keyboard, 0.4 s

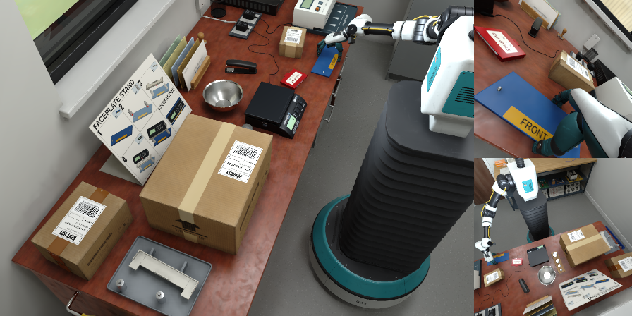R 434 1270 1611, -2 100 0, -93 -2 37, 84, tips 24 -2 124, 24 97 126, 6 96 126, -10 43 56, -22 42 51. Base. Camera 1284, -1 79 62, 100 1 0

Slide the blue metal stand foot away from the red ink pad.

> d3 w13 q4 x15 thumb -2 1 -1 index 1 0 -1 middle 1 0 -1
